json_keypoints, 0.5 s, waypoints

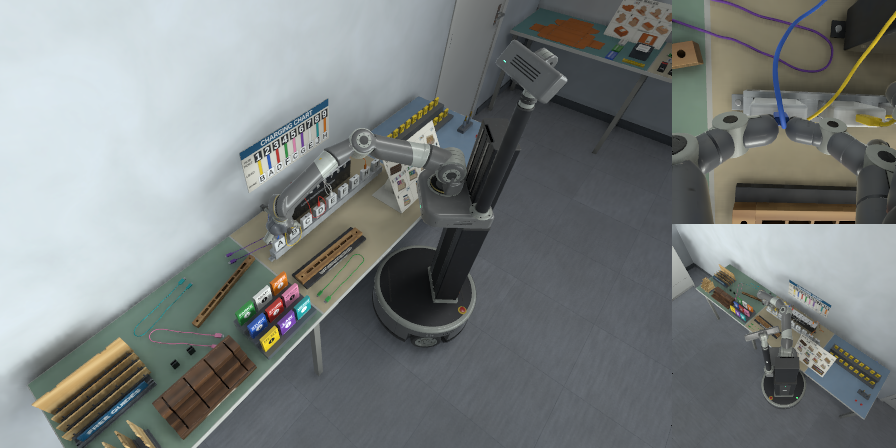R 778 176 128, 20 -27 -94, -64 -76 8, 5, tips 0 -17 159, 30 94 176, 0 11 161, -30 94 177. Base. Camera 493 1219 1442, 2 -65 -76, -100 -3 0
{"arm": {"points": [753.9, 208.5, 241.6, 785.7, 186.0, 127.4, 769.6, 166.9, 129.5], "thumb": [0.0, -16.9, 158.6], "index": [30.3, 94.2, 176.1], "middle": [0.0, 11.5, 161.2], "ring": [-30.3, 94.3, 176.6]}, "base": [0.0, 0.0, 0.000]}

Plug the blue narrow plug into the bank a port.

{"arm": {"points": [754.8, 207.7, 228.2, 784.0, 182.9, 114.0, 771.3, 167.6, 115.8], "thumb": [0.0, -5.9, 152.4], "index": [30.3, 94.2, 175.8], "middle": [0.0, -6.2, 150.6], "ring": [-30.3, 94.1, 176.6]}}
